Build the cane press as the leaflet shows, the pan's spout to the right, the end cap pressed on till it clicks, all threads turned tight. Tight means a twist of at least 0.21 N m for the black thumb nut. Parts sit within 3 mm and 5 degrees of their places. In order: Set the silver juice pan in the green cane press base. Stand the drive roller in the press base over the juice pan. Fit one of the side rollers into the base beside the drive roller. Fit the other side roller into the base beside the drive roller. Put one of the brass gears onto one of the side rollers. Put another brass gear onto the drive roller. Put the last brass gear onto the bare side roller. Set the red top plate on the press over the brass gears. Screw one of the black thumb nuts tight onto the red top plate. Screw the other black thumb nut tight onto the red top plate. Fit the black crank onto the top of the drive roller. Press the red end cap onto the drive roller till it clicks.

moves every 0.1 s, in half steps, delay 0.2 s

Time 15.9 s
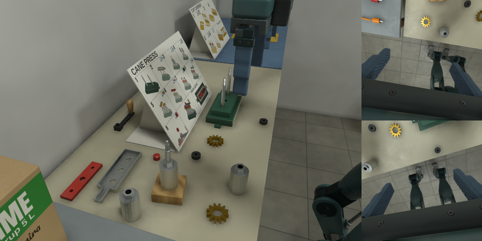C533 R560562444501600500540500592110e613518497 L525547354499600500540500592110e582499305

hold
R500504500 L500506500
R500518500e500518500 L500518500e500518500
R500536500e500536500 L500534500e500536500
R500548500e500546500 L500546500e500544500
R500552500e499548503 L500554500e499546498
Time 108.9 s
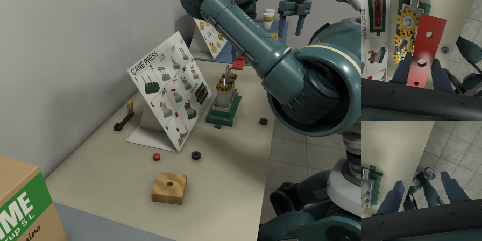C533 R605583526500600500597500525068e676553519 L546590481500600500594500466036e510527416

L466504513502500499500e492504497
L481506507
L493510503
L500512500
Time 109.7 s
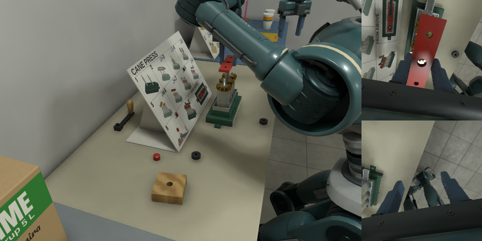C533 R605583526500600500597500525068e676552519 L539593484500600501594500466036e508530415

hold
L500504500
L500512500
L500520500
L500524500
L500522500
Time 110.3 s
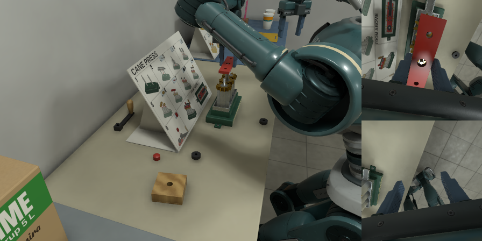C533 R605583526500600500597500525068e676552519 L539596484500600501594500466036e507531416

L500518500500502500500
L500514500
L500516500
L502524499
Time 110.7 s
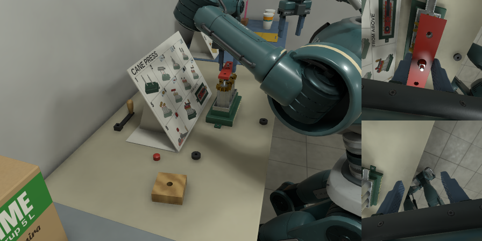C533 R605583526500600500597500525068e676552519 L539600484500600501594500466036e507533417

L501530497e500508506
L500526500e502506506
L500518500
L500510500
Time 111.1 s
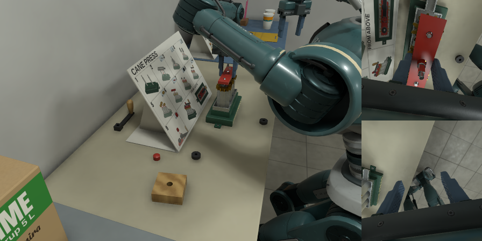C533 R605583526500600500597500525068e676553519 L539606484500600501594500466036e507535418

hold
hold
L499504498500500500516
hold
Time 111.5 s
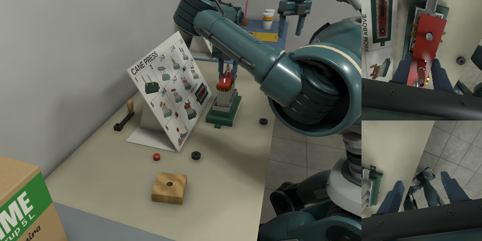C533 R605582526500600500597500525068e676553519 L539607484500600501594500466036e506535418

hold
hold
R499502496500500500486 L500494500
R491514482 L500472500
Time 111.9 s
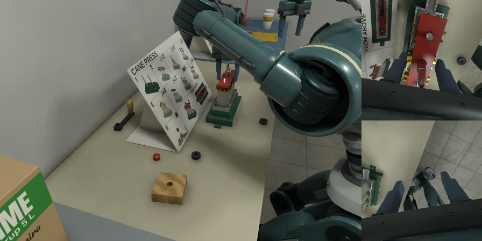C533 R605583526500600500597500525068e676553519 L539608484500600501594500466052e506536418

R480528465 L497450497500498500500
R471540447 L488442475500492500500
R467550436500502500500 L478452448498484501503e480464448
R461556427 L466480421498476501500e466470427
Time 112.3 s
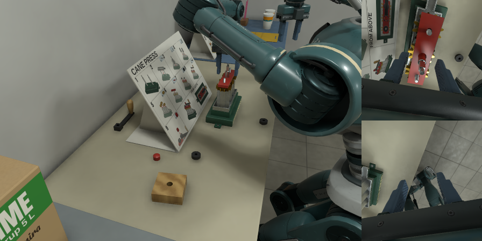C533 R600589517500600500597500525054e674553520 L537598480500600501595500470052e506532414

R461558425 L458510407500470500500e455484415
R460560423 L454528397500468500500e454496406
R459560421 L457534399500468500500e461502408
R459560421500502500500 L458540402498468501500e463510409
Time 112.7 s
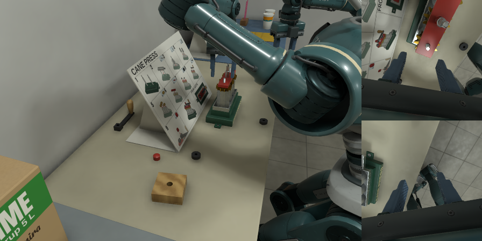C533 R592602501500600500597500524054e665553523 L528600460500600501600500491055e497528397

R460558423 L458546407497470499500e469518413
R460560423 L461556408497472499500e472526414
R459560421 L462562412500474500500e477530417
R459560421 L463566415498474501500e478542421
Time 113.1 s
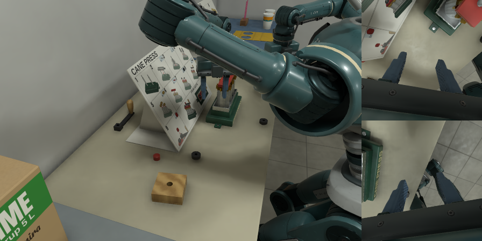C533 R584615484501600500597499523054e648555527 L520611439500600500599500513055e490531377

R462560422501502502500 L465568419498474501500e479564416
R464556428 L466570421500476500500e484586412
R466550434 L467566425500476500500e493584409
R472542444 L474554437500480500500e504566426
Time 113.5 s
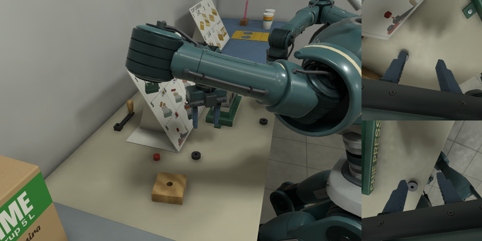C533 R577627469500600501597500523054e625560526 L513624424500600500595500530055e486545358

R479532457498500501500 L480540454498486501500e507542446
R489518476 L489522476
L497506493500498500500
hold
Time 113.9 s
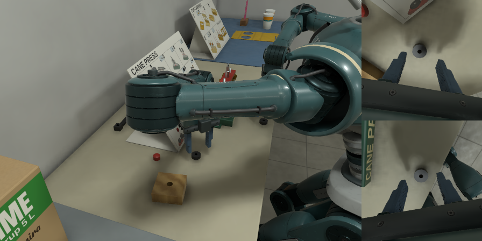C533 R572634459500600500597500523054e612565522 L508633413500600500592500540055e487555346

hold
hold
hold
R501516502500502500500
R501532502
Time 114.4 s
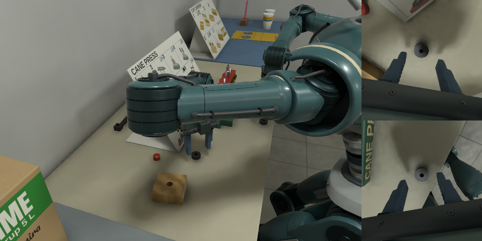C533 R572634460500600500597500522054e613565522 L509633413500600500592500540055e487555345

R499538503
R498534501
R500520500
hold
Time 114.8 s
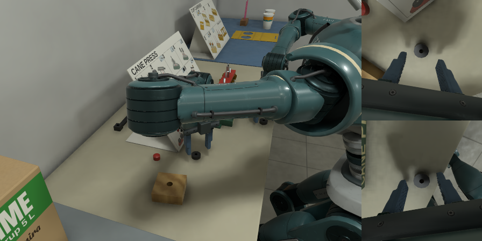C533 R572641460500600500598500522054e612569522 L508633413500600500592500540055e487555345

hold
R500500500500500500463
hold
hold
hold
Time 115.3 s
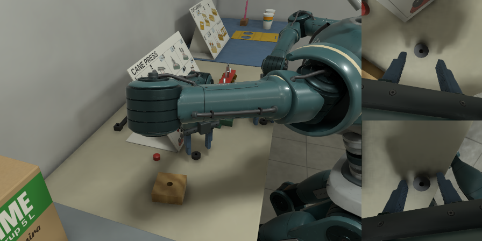C533 R572642460500600500598500522040e612570521 L508633413500600500592500540055e487555345

hold
hold
R500498500
R500482500
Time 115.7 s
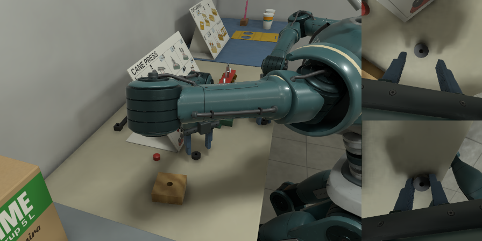C533 R572642460500600500598500522028e612570521 L508633413500600500592500540055e487555345

R500462500
R500438500
R497420503e504446500
R489412515500498500500
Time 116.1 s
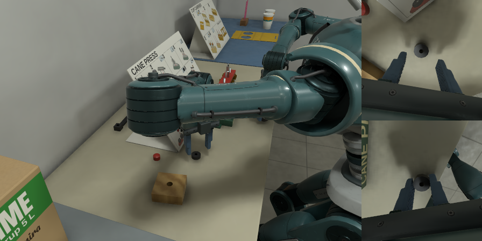C533 R572634460500600500598500522028e613565522 L508633413500600500592500540055e487555345

R477410528500496500500
R467412543500492500500
R460418552500490500500
R456422558500490500500
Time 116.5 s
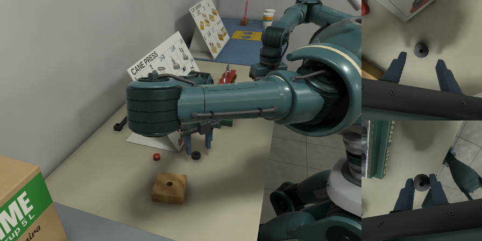C533 R568615466500600500597500525028e617554523 L508633413500600500592500540055e487555345

R454426558500492500500
R449432562500490500500
R447442567502488499500
R442454573502488499500
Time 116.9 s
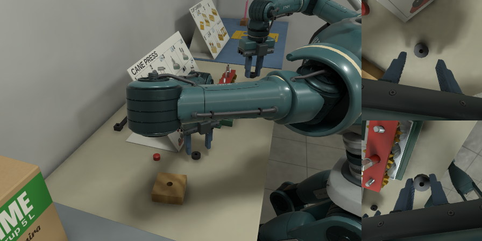C533 R556597480500600499594500533028e619548522 L509633413500600500592500540055e487555345

R441462576500488500500e481486490
R447480569501488502500e479490491
R456498558503490501500
R472520534 L500502500
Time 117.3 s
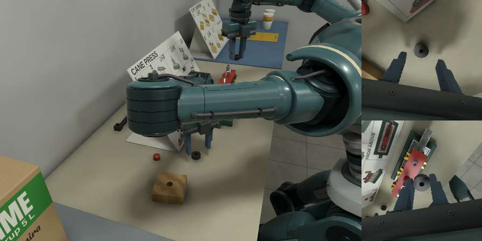C533 R545591494500600499592500540028e615545520 L508633413500600500592500540055e487555345

R487534516
R496526506
hold
R500502500
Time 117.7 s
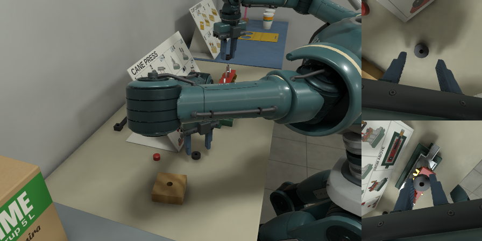C533 R541596499500600500591500542028e613548520 L508633413500600500592500540055e487555345

hold
R501500497
R506502487
R510508477
R512514476
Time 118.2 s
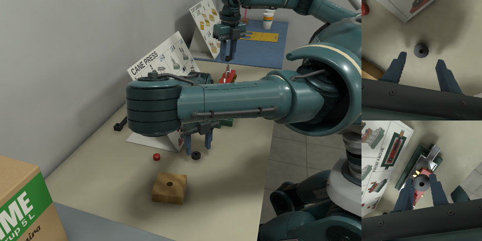C533 R542596498500600500591500542028e613548520 L508633413500600500592500540055e487555345

R510520481498498501500
R505522490
R501520497500500500500
R500516500
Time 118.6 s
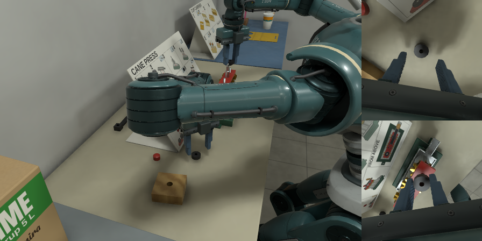C533 R544599494500600500590501543028e614550521 L508633413500600500592500540055e487555345

R500514500
R500514500
R500512500
hold
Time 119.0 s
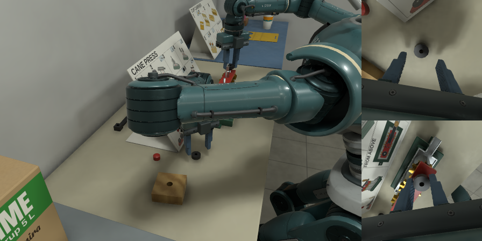C533 R544603494500600500590500543028e614552521 L508633413500600500592500540055e487555345

R500504500
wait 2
R500504500500546500500
R500504500500592500500
R500504500498610501500
